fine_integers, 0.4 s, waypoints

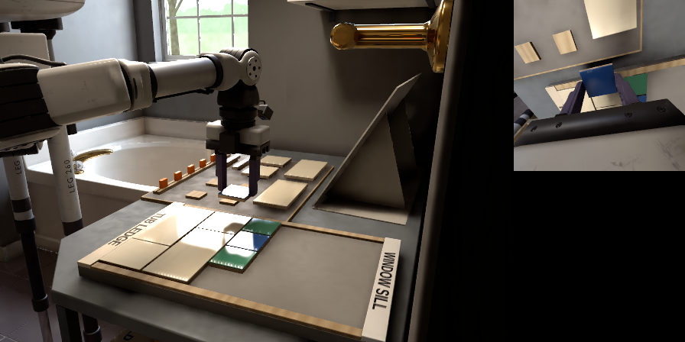R 615 229 77, -3 0 -100, 98 21 -3, 55. Base. Camera 1070 -339 339, -56 77 -30, 81 58 0
61460,22852,7741,-19528,-24292,306,5456,0,0,0

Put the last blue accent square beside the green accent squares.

69403,9699,7707,-19341,-24252,773,4458,-15,0,0
